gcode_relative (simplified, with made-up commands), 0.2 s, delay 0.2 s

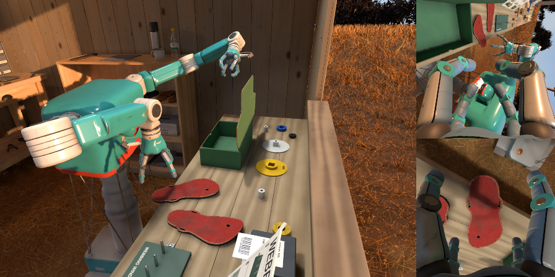R 341 -250 918, 1 0 -100, 39 92 0, 126, tips 0 -73 123, 73 0 123, 0 73 123, -73 0 123. L 534 251 1132, -12 -85 -51, 65 -45 61, 40, tips 0 27 123, 27 0 123, 0 -27 123, -26 0 123. Base. Camera 660 -960 1401, -17 88 -45, 98 17 -5

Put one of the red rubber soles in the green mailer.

T1 G91 G1 X7.6 Y3.4 Z-33.8
T2 G91 G1 X0.0 Y0.0 Z0.0 A0.0 B0.0 C0.0 S40.3
